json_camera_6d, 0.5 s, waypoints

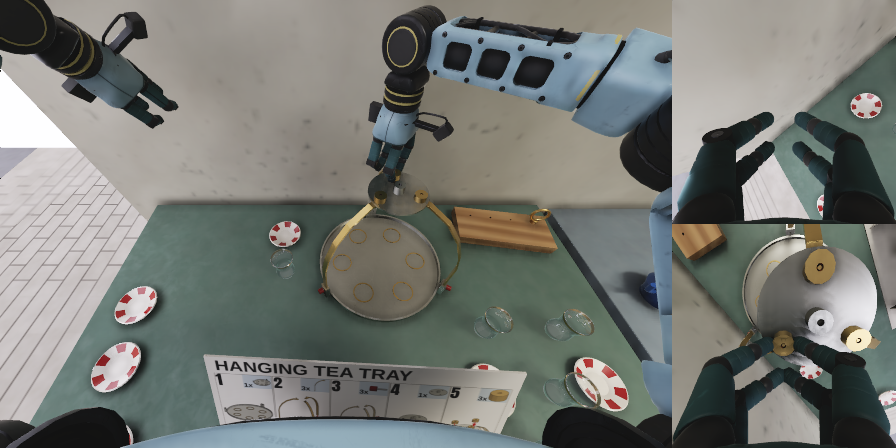R 106 -113 513, 0 61 79, -56 66 -51, 16, tips 18 -17 129, 19 16 130, -19 5 126, -19 -5 126. L -327 -218 453, 0 -4 100, 71 71 3, 21, tips 19 18 131, 19 -18 131, -19 -18 131, -19 18 131. Base. Head 0 52. Camera 634, 0 -61 -79
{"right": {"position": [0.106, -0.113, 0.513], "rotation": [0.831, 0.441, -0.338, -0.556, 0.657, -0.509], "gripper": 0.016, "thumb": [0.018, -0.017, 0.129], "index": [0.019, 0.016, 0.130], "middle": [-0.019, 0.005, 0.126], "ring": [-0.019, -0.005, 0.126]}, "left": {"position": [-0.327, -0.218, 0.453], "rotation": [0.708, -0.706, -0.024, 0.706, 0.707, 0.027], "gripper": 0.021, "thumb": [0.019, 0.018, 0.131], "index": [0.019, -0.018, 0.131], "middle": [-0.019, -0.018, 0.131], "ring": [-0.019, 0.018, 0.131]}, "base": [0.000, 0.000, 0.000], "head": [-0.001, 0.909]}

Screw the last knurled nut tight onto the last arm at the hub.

{"right": {"position": [0.111, -0.118, 0.515], "rotation": [0.509, 0.683, -0.524, -0.861, 0.402, -0.312], "gripper": 0.002, "thumb": [0.018, 0.008, 0.118], "index": [0.019, -0.020, 0.108], "middle": [-0.019, -0.018, 0.110], "ring": [-0.019, 0.017, 0.110]}, "left": {"position": [-0.327, -0.218, 0.453], "rotation": [0.708, -0.706, -0.025, 0.707, 0.707, 0.027], "gripper": 0.021, "thumb": [0.019, 0.019, 0.131], "index": [0.019, -0.019, 0.131], "middle": [-0.019, -0.019, 0.131], "ring": [-0.019, 0.018, 0.131]}, "base": [0.000, 0.000, 0.000], "head": [-0.001, 0.909]}
